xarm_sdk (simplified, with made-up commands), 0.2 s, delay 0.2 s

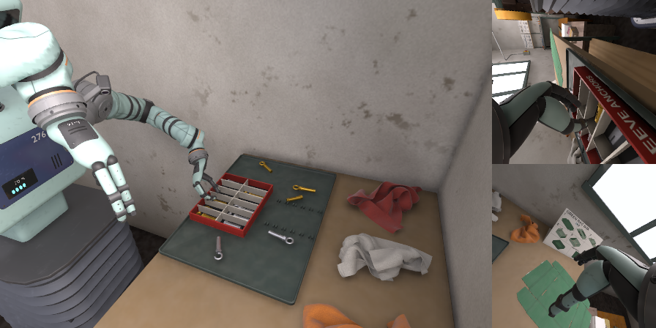R 436 -97 1183, 0 0 -100, 89 -45 0, 81, tips 13 -10 103, 18 89 104, 3 90 105. L 377 296 857, 71 -2 -70, 2 100 -1, 23, tips 13 -22 105, 20 -57 105, 6 -57 106. Camera 734 -326 1439, -30 77 -56, 94 34 -4
right.set_servo_cartesian([436.4, -97.4, 1183.4, 179.8, 0.1, 63.1])
right.set_gripper_position(850)
right.move_thumb(12.6, -10.3, 103.3)
right.move_index(17.8, 89.0, 104.3)
right.move_middle(3.4, 89.6, 105.3)
left.set_servo_cartesian([376.5, 295.7, 856.7, -179.4, 45.2, 179.4])
left.set_gripper_position(241)
left.move_thumb(12.8, -21.5, 104.7)
left.move_index(20.3, -56.8, 105.2)
left.move_middle(5.7, -57.2, 105.5)

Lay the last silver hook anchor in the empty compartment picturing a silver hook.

right.set_servo_cartesian([436.5, -97.6, 1183.3, 179.9, 0.0, 63.1])
left.set_servo_cartesian([396.9, 255.6, 865.1, -179.6, 32.7, 211.4])
left.set_gripper_position(240)
left.move_thumb(12.7, -21.6, 104.7)
left.move_index(20.3, -56.7, 105.3)
